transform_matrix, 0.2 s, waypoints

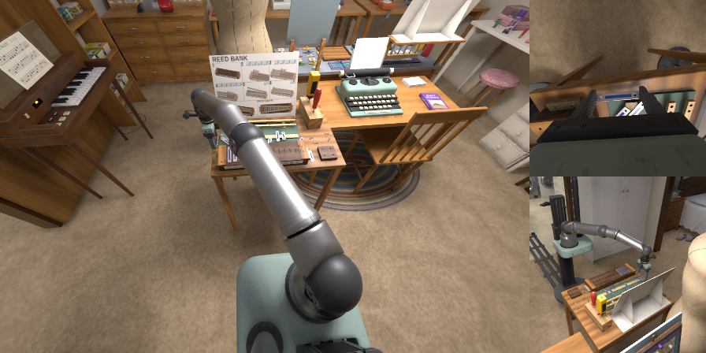R 696 321 790, 0 -1 -100, 100 -5 0, 77. Camera 4 143 1452, 57 -6 -82, -10 -100 0
matrix: 0.048 0.999 0.002 0.696 0.999 -0.048 -0.013 0.321 -0.013 0.003 -1.000 0.790; gripper: 0.077

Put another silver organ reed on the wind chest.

matrix: 0.044 0.999 0.002 0.689 0.999 -0.044 0.031 0.310 0.031 0.000 -1.000 0.829; gripper: 0.067
